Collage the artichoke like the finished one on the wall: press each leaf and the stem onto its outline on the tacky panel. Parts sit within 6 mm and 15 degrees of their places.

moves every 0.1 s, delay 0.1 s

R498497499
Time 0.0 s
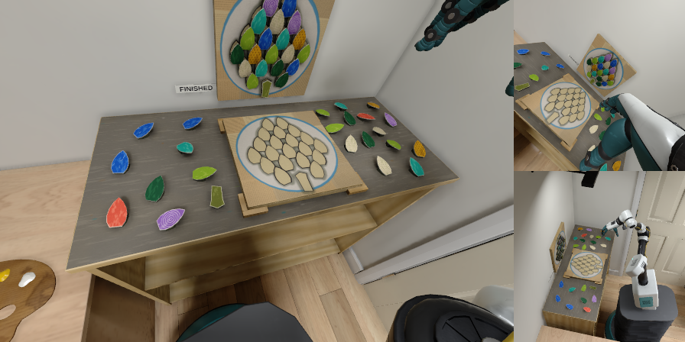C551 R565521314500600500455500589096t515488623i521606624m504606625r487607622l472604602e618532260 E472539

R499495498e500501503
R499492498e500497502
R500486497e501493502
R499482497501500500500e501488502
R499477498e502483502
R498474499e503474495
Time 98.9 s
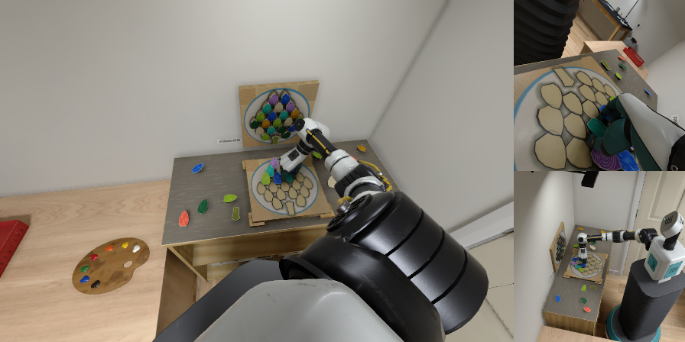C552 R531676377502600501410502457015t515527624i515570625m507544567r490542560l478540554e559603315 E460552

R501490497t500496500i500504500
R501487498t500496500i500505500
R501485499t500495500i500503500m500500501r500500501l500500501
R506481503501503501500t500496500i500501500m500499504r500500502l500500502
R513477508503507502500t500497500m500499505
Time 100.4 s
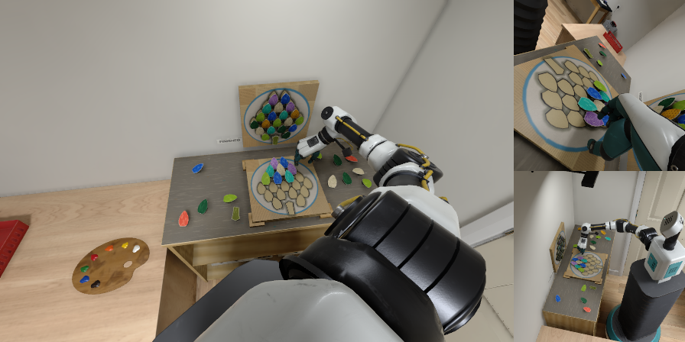C552 R545664387497599514402500479026t515518624i515575625m506544574r490540566l478539559e577589314 E460552

B499499500
B497496501
B494492503
B491487505
B488483507
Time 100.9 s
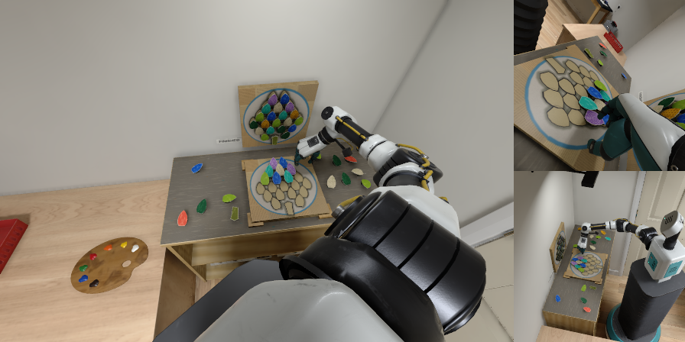C552 R546664388497599514402500479026t515518624i515575625m506544574r490540566l478539559e578589315 E460552

B485479508
B482476509
B480473510
B478471511
B477469512
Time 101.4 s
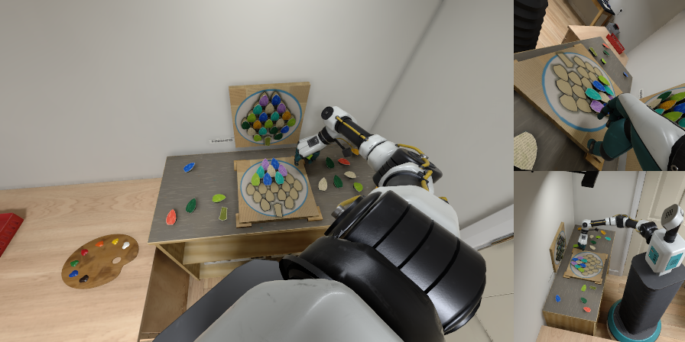C552 R545664388497599514402500479026t515518624i515575625m506544574r490540566l478539559e577589314 E460552

B477468512
B476467513
B476467512
B477468512
B478469512
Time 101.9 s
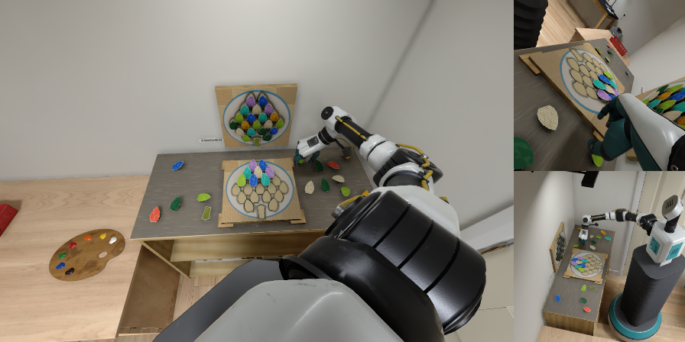C552 R545664387497599514402500479026t515518624i515575625m506544574r490540566l478539559e576589314 E460552

B479471511
B480473510
B483476509
B486480508
B488484506
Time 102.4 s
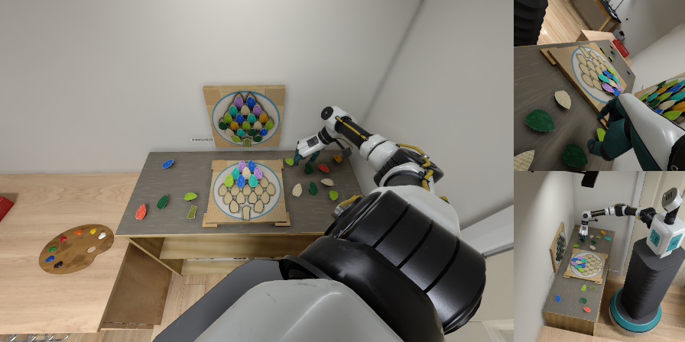C552 R544664387497599514402500479026t515518624i515575625m506544574r490540566l478539559e576589314 E460552

B491488504
B494492503
hold
hold
hold
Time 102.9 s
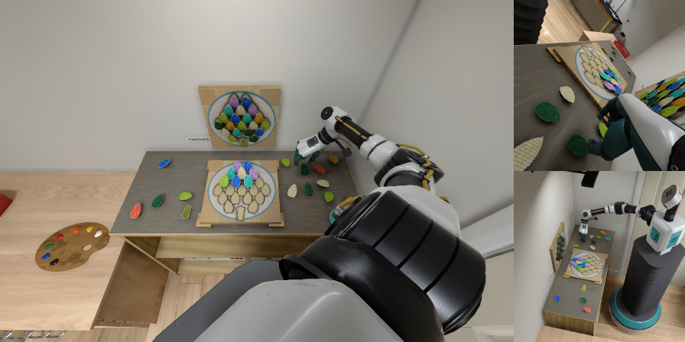C552 R544664387497599514402500479026t515518624i515575625m506544574r490540566l478539559e576589314 E460552

R501502501501502500500
R506508504502503500500
R511517507503505501500
R513522509504506501500
R510521506503505500500
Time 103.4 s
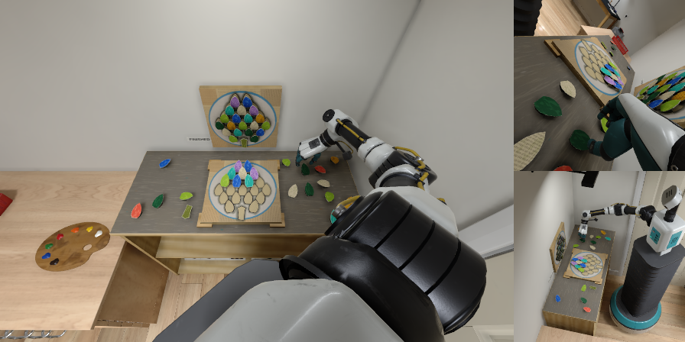C552 R548670390497598517401500485026t515518624i515575625m506544574r490540566l478539559e573592315 E460552

R504516503502503500500
R500508499
hold
R500498498
hold
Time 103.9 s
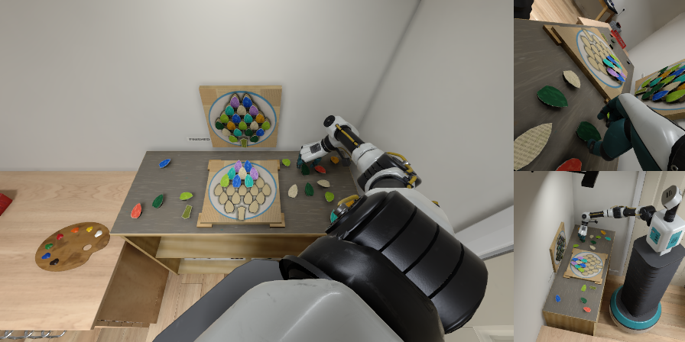C552 R550674391497598519401500488026t515518624i515575625m506544574r490540566l478539559e570595315 E460552

hold
R499492499t500498500i500502500
R499486499
R500479498504497500500i500502500
R501478496508493500500
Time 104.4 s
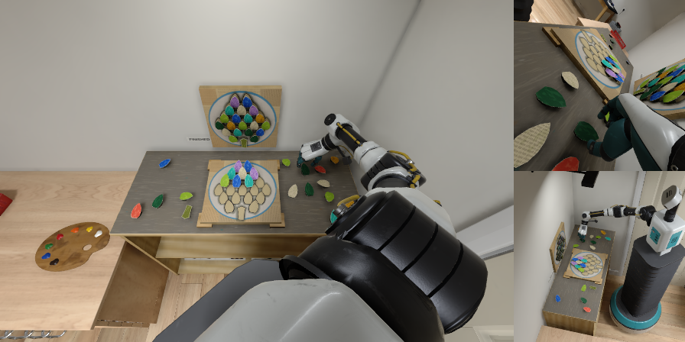C552 R550671391497598520401500487028t515517624i515577625m506544574r490540566l478539559e574592314 E460552

R502484495516486502500
R503494494521480504500
R504507494522479506500
R504516496519481506500
R502519497513488504500
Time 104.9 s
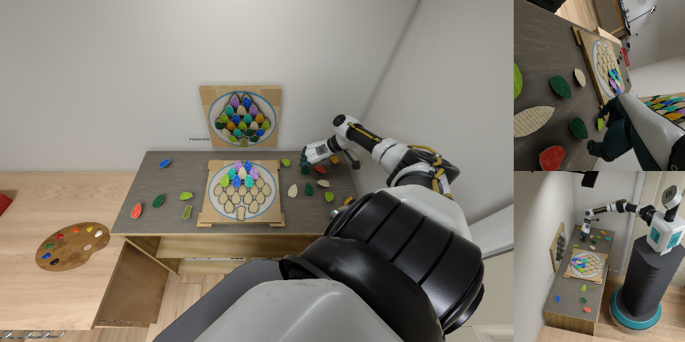C552 R551670391482587546409502460029t515516624i515577625m506544574r490540566l478539559e580588312 E460552

R499515498507493502500
R499508498
hold
R499498499
hold
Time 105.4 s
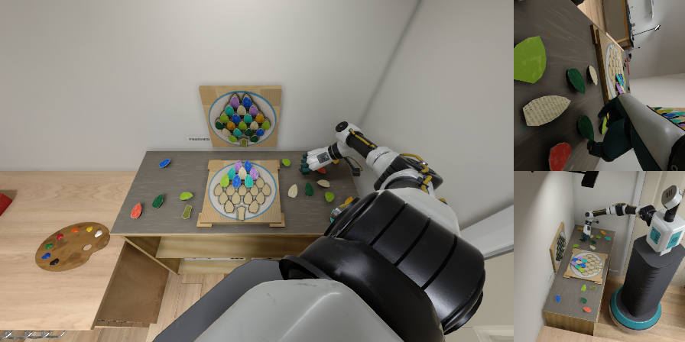C552 R551674391477584550411503454029t515516624i515577625m506544574r490540566l478539559e577592312 E460552

hold
R498507499500504500500
R497515499500507500500
R497518499500507500500
R498513499
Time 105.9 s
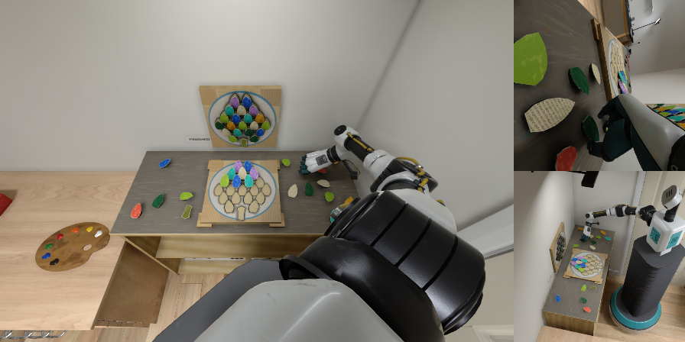C552 R551679391480584551408503460029t515516624i515577625m506544574r490540566l478539559e575595311 E460552

R499507499500501500500
hold
hold
hold
Rt500505500i500496500
hold
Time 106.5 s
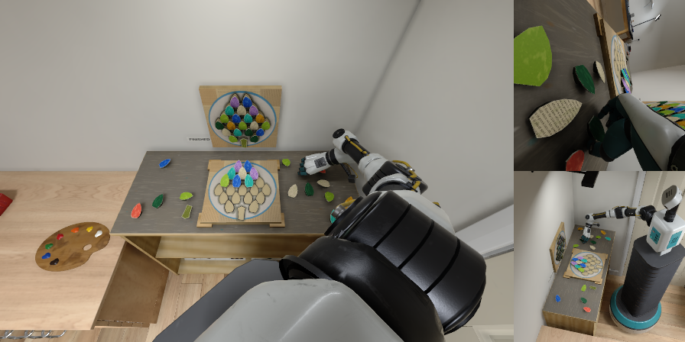C552 R551682391480584551408502461028t515517624i515577625m506544574r490540566l478539559e572597312 E460552

Rt500505500i500496500
Rt500504500i500496500
Rt500503500i500496500
Rt500503500i500495500
hold
Ri501497500
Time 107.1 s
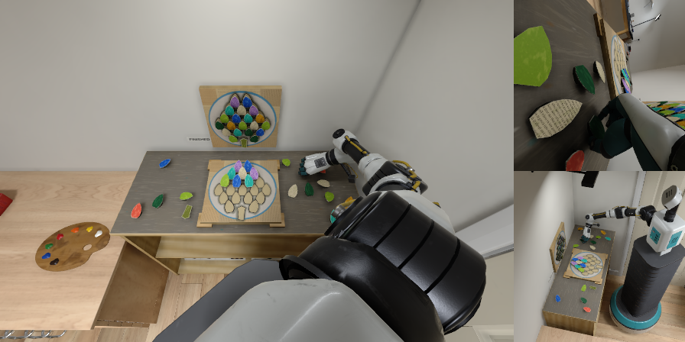C552 R551682391480584551408502461020t515523624i514572625m507544574r490540566l478539559e572597312 E460552

Rt500504499i501495499m500500497r500500497l501500498
Rt500505499i501494499
R499493499m500500497r500500497l500500497
R499484499t501503500i501496500m500500497r500500497
R495471500m500500497r500501498l500501498
R487461499
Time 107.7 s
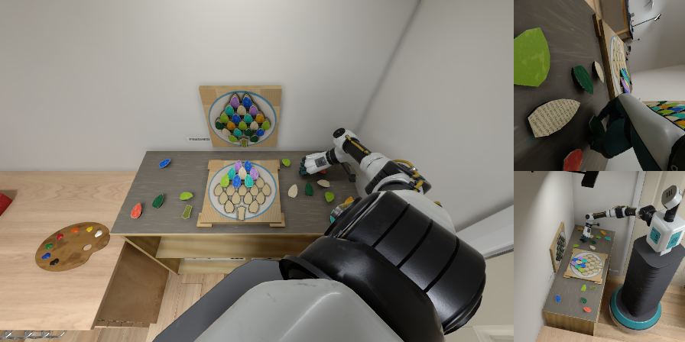C552 R551679391481584551408503461018t515524624i515571625m507544570r490540562l478540556e577593310 E460552

R472461498500501500500t500505499i500495499r500501499
R455470498500502500500
R442483497
R436492495500503500500
R433497492500503501500
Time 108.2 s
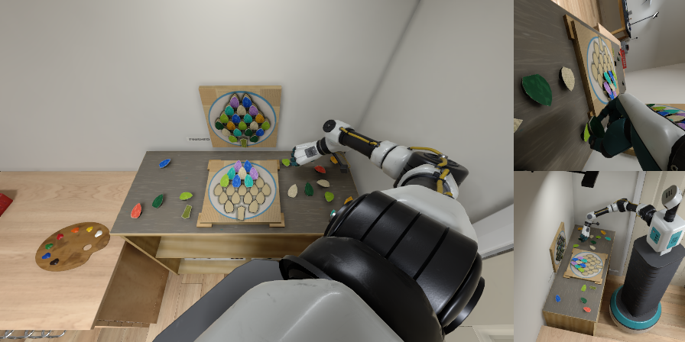C552 R533666391482584551407503463017t515525624i515570625m507544568r490541561l479541555e582589309 E460552

R433498489501503501500
R435498486501503500500
R436498482500503500500
R437498480500503500500
R438499478500503500500
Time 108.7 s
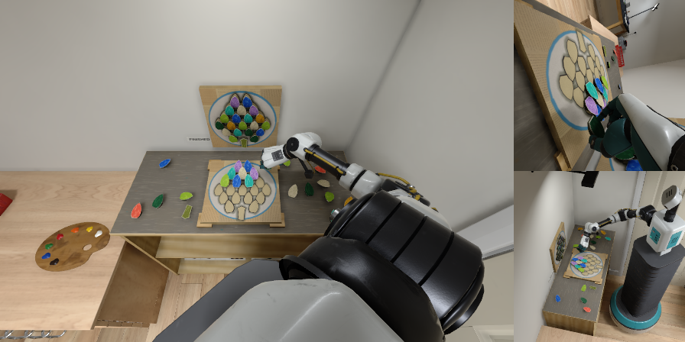C552 R502665384484584552405502467016t515525624i515570625m507544568r490541561l479541555e568609301 E460552

R439499476501503500500
R440499473501503500500
R441499471
R442500469500502499500
R446503469500502500500
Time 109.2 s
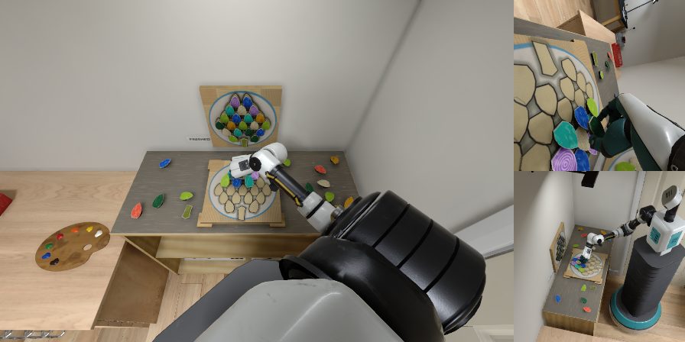C552 R473665372486584553404502471016t515526624i515570625m507544568r490541561l479541555e541627288 E460552

R454506471500502500500
R467507478
R481506487500501500500
R493504495
hold
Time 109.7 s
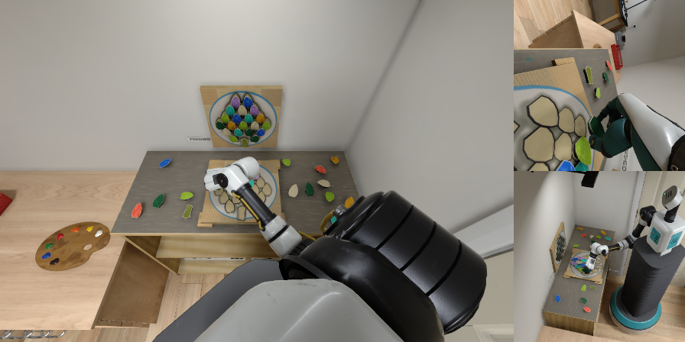C552 R457668363488584553403502474016t515526624i515569625m507544568r490541561l479541555e526631278 E460552

hold
hold
hold
R499506499500501499500
R499514499500502499500
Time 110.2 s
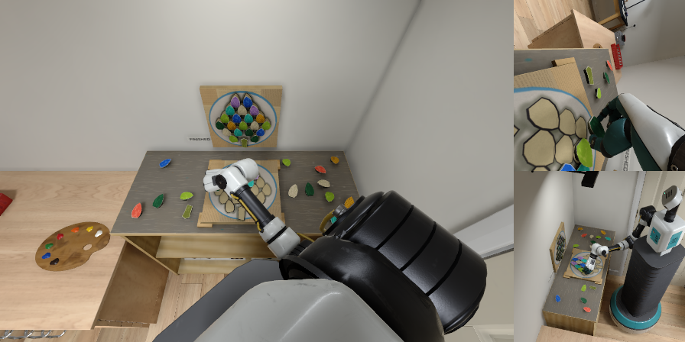C552 R456670362488584553403503474015t515526624i515569625m507544568r490541561l479541555e525631278 E460552

R500517499
R500515499
R500508499
hold
R500499499
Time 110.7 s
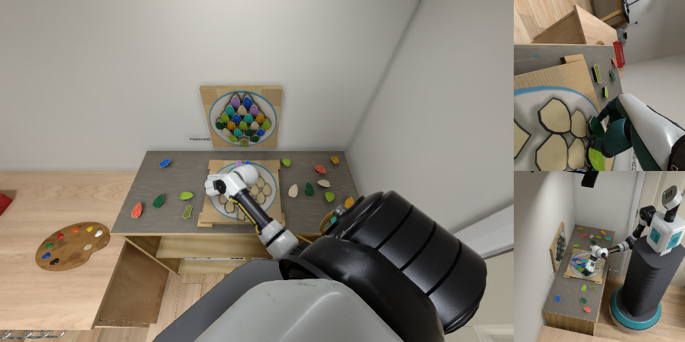C552 R457676362489584553403503476015t515526624i515569625m507544568r490541561l479541555e524631277 E460552

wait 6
Rt500501500i500498500
Rt500499500i500500501
Rt500498500i500502500
Rt500496500i500504500
Rt500496500i500504499
Rt500496500m500500501r500500501
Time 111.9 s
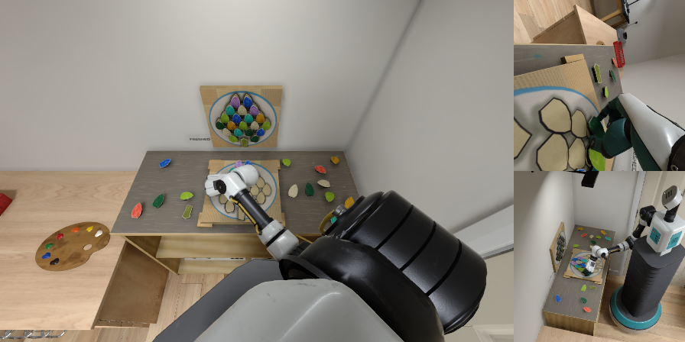C552 R457676362489584553403503476020t515523624i515572625m507544568r490541561l479541555e524631277 E460552

Rt500497500i500502500m500500503r500500502l500500502
Rt500497500m500500504r500499503
R500498500m500500504r500499503
R500496500m500500503r500500502l500500502
R499493500r500500502
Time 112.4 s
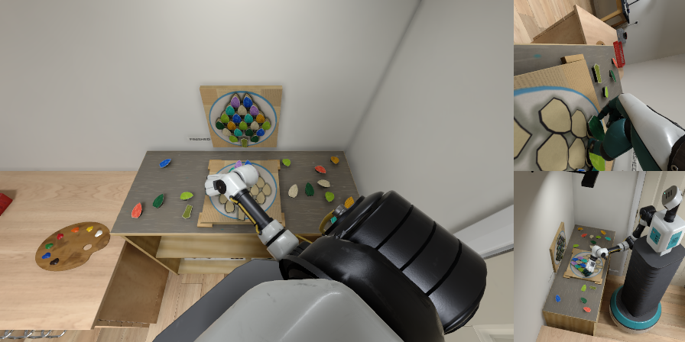C552 R457676362489584553403503476025t515519624i515575625m507544572r490540564l478540557e525631277 E460552

R499488499
R502482500500503500500r500500501l500499501
R508477502499507500500
R518477506497513500500
R530482511495521499500l501499501
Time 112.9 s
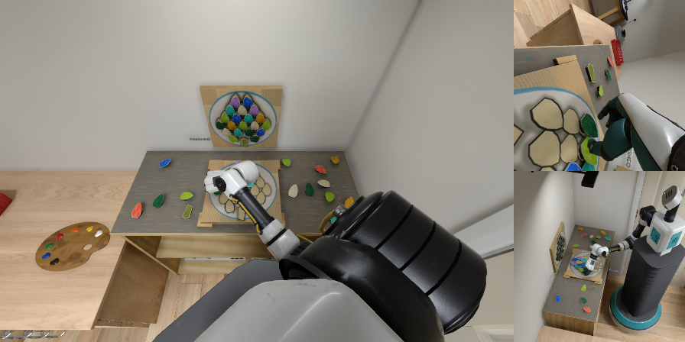C552 R459669363492585553402503481026t515519624i515575625m507544574r490540566l478540559e527631277 E460552

R540489515493528500500
R544494517492532500500
R546497518492534501500
R545498518492534502500
R546498518493534503500
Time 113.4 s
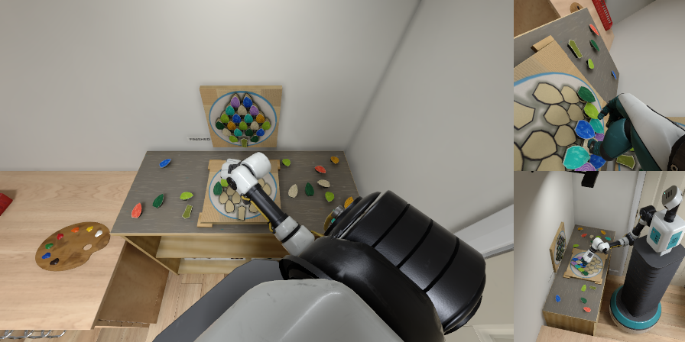C552 R479665371515590540404503529026t515519624i515575625m507544574r490540566l479539560e538630280 E460552

R546498518493534503500
R547498518494534504500
R547498518494534505500
R547498517495534506500
R548498518496534506500
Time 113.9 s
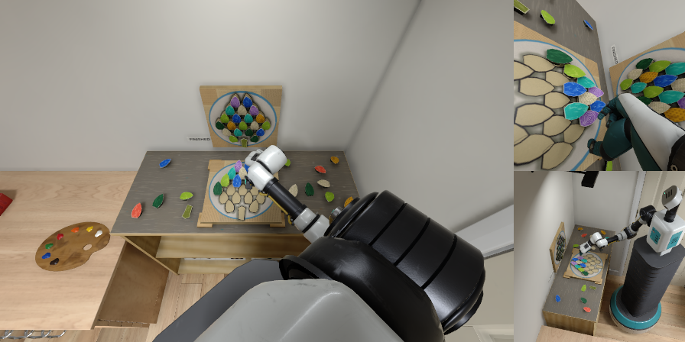C552 R503665379524595517435503576026t515519624i515575625m507544574r490540566l479539560e552624287 E460552

R548498518496534507500
R549498518497534507500
R548498517498533508500
R548499517499534508500
R549498517500534508500
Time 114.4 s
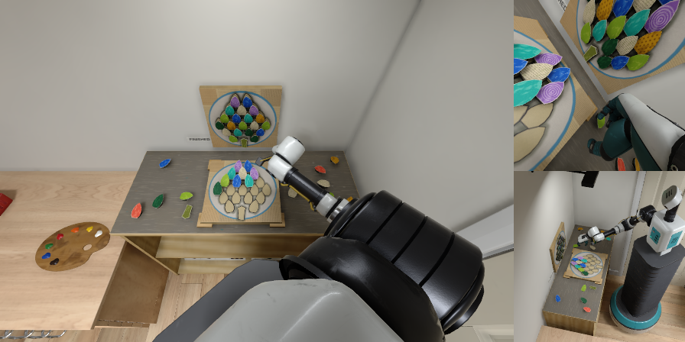C552 R526665387517599500485503599026t515519624i515575625m507544574r490540566l479539560e566615294 E460552

R548498517500534508500
R548498516501533507500
R549498516502533507500
R550498515504534507500
R549498515504534507500
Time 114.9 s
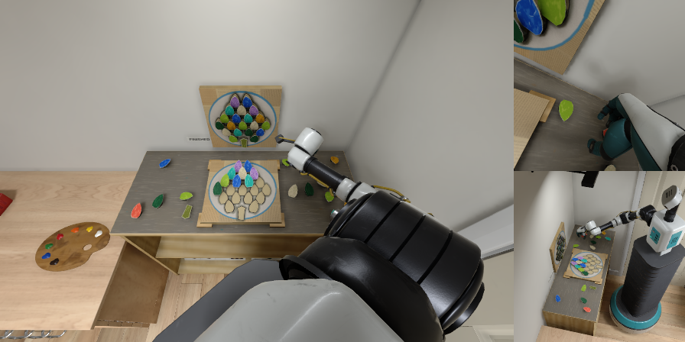C552 R550665395502600496540503592026t515519624i515575625m507544574r490540566l479539560e574605301 E460552

R548498515505534506500
R548498515506534506500
R548500514506533505500
R548503515507533504500
R545509514507532503500
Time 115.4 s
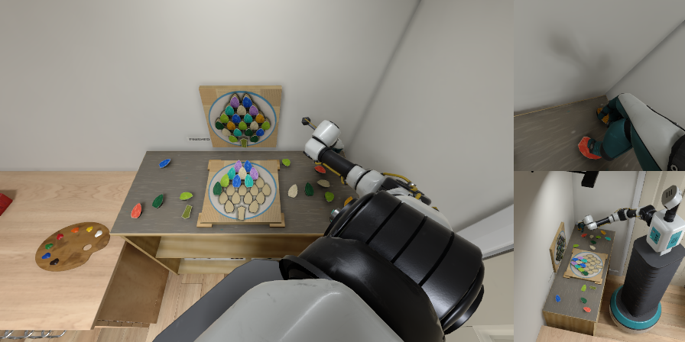C552 R573666403491599507582503556026t515519624i515575625m507544574r490540566l479539560e572602307 E460552

R538516512506528502500
R526519507504520501500
R513517503503511500500
R504512500
R500505499501501499500
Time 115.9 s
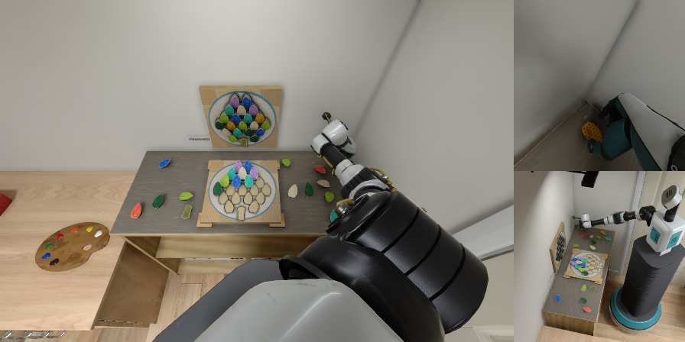C552 R588674408492598517597503524026t515519624i515575625m507544574r490540566l479539560e559605313 E460552

hold
hold
hold
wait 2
R498497497
hold
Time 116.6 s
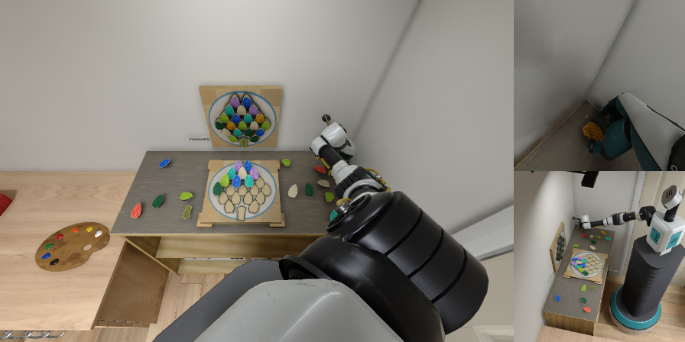C552 R588675408493598518597502524026t515519624i515575625m507544574r490540566l479539560e559605314 E460552

hold
hold
R499500497510506502500t500498500i500502500
R499504496519512504500
R500510495517510504500
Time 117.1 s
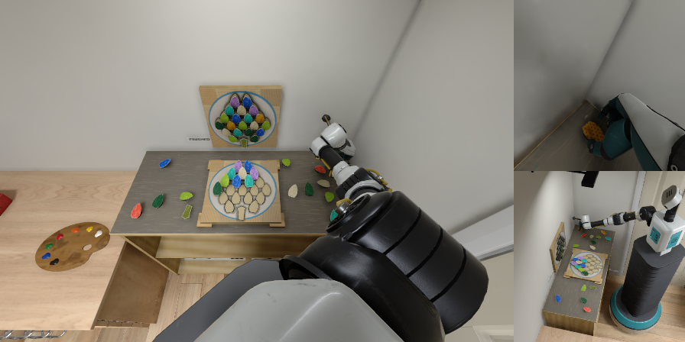C552 R588675408493596526598502520027t515518624i515576625m507544574r490540566l479539560e562607310 E460552

R500512498508505502500
R500513499
R498512500
hold
R499501499
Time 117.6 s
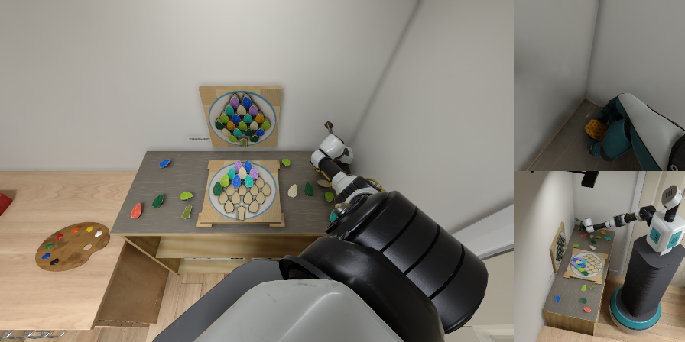C552 R588681408492593536599503513028t515517624i515577625m507544574r490540566l479539560e557609310 E460552

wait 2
R499499498i500501500
hold
Ri500502500
Rt501505500i500496500
hold
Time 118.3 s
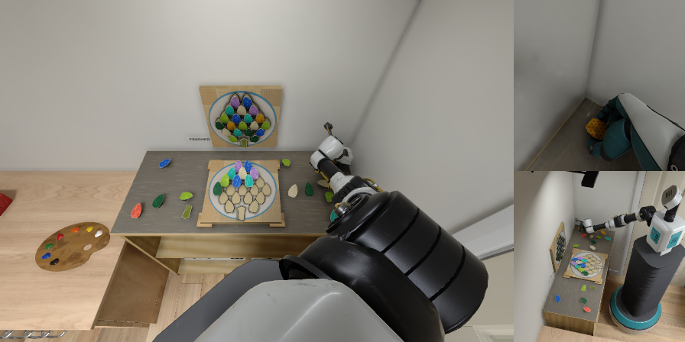C552 R588681408493593537599503513028t515517624i515577625m507544574r490540566l479539560e557609310 E460552

hold
Rt500503500i500496500
Rt500503500i500495500
hold
Rt500503500i500495500
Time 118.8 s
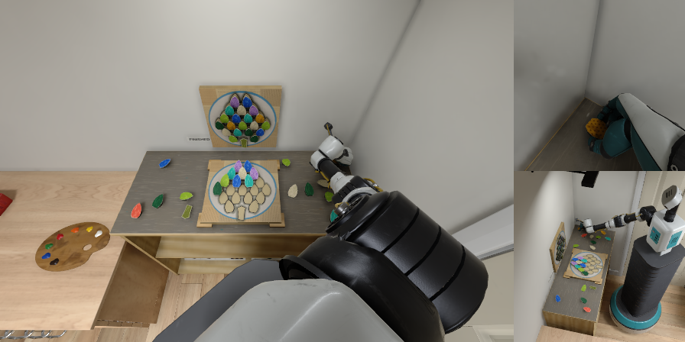C552 R588681408493593537599502513021t515523624i515573626m507544574r490540566l479539560e557609310 E460552

Rt500502500i500497499l500500499
Rt500503500i500495499m500500498r500500497l500500498
Rt500505499i500494499m500500497l500500497
R499494499m500500497r500500497
R499484499m500500497r500500497l501501498
R495471497500499500500t500503500m500500497r500501498l501501498
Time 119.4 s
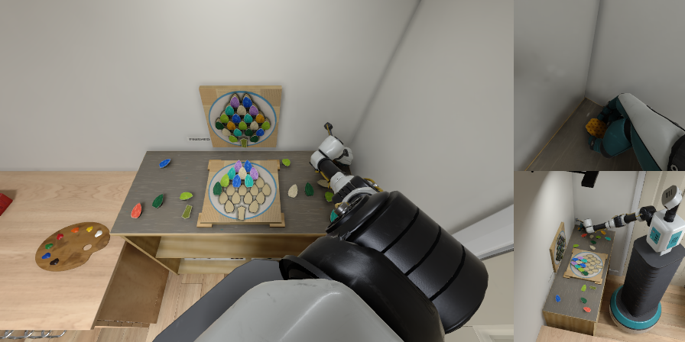C552 R588681408492593536599503513018t515524624i515571625m507544571r490540563l479539557e559608310 E460552

R488461494501498500500i501496500l500501498
R473461488500494500500r500501499
R457470483500489500500t500505499
R444482478499484500500t500506499i500495499
R438492476500479500500
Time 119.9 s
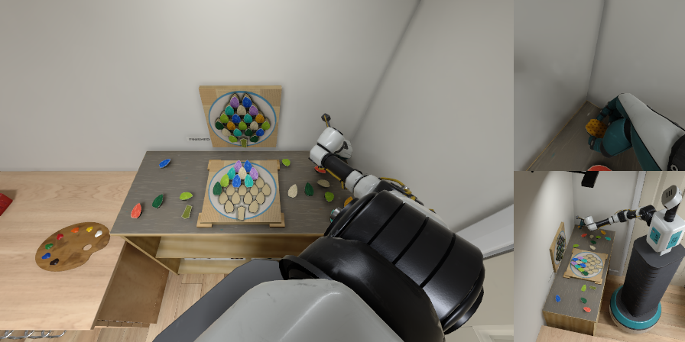C552 R576666403489593536597502523018t515524624i515571626m507544568r490541561l479540555e575604301 E460552

R436496476500474500500
R435499476500470501500t501505499i501494499
R439499477499467501500
R443499479499466500500m500500499r499501499
R446499481500465500500i500495499
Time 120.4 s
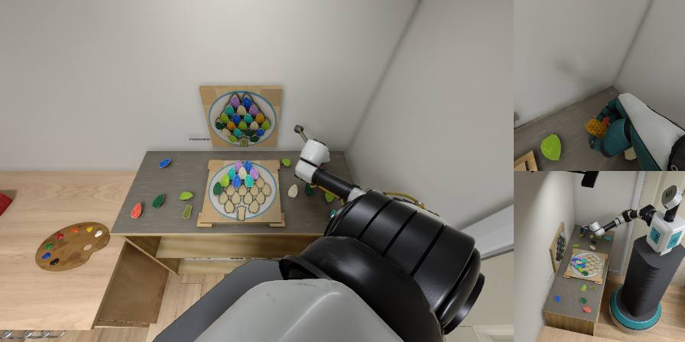C552 R546665392475593527577503564016t515525624i515570625m507544568r490541561l479540555e578607292 E460552

R449498483500464501500
R453499484500464501500
R455499485500464501500
R458499486500465500500
R460498488500465500500
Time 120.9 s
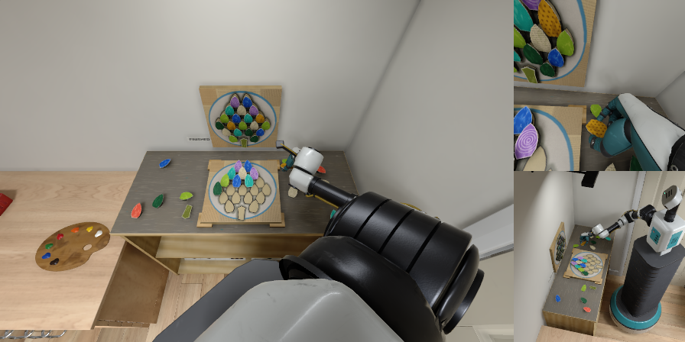C552 R523665383464593508528503596015t515526624i515569625m507544567r490542560l478540555e578608289 E460552

R461498488500465500500
R463498489500465501500
R464498489500465501500
R465498489500465500500
R466499489500465500500
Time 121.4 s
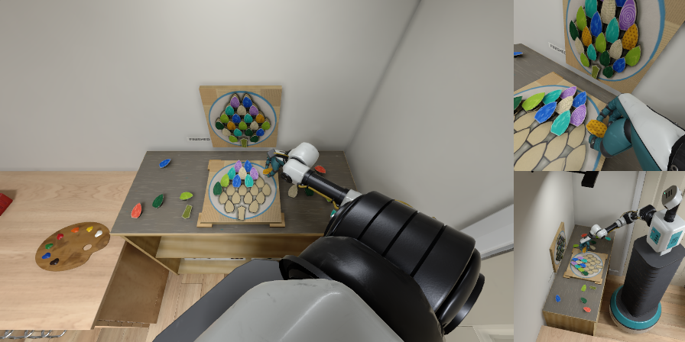C552 R505665377465593487471503596015t515526624i515569625m507544567r490542560l478540555e573610294 E460552

R466499489500464500500
R467499490500464500500
R468498490500465500500
R469498490500465500500
R469498489500465500500
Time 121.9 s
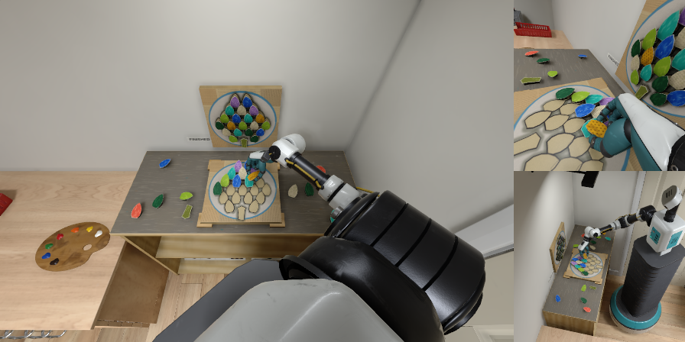C552 R490665371478593469423503564015t515526624i515569625m507544567r490542560l478540555e557615303 E460552

R469498489500464500500
R470498489500464500500
R471499490501464500500
R471500490501465500500t499504499
R474502490501468499500
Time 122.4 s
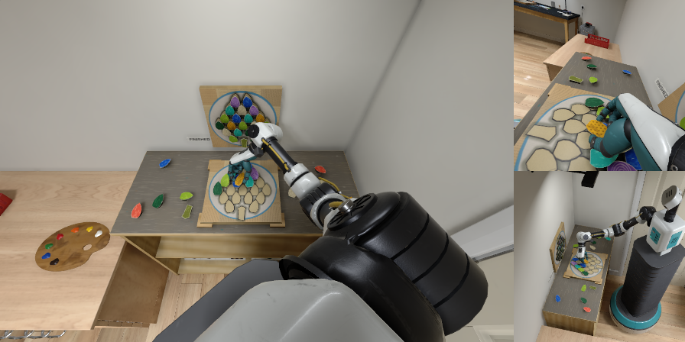C552 R476665366499593462400502509015t515526624i515569625m507544567r490542560l478540555e529615313 E460552

R478505491500472499500
R484506492500479500500
R491505495500487500500
R497503497
R500501498
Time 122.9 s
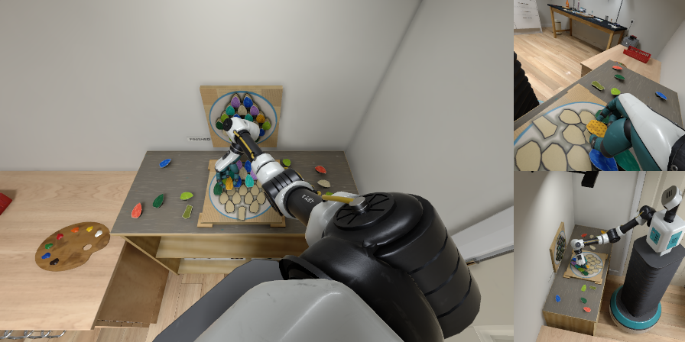C552 R469668363513593464404503473014t514527624i515569625m507544567r490542560l478540555e513608317 E460552

hold
hold
hold
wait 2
R501498499t501503500m500500501r500500501
hold
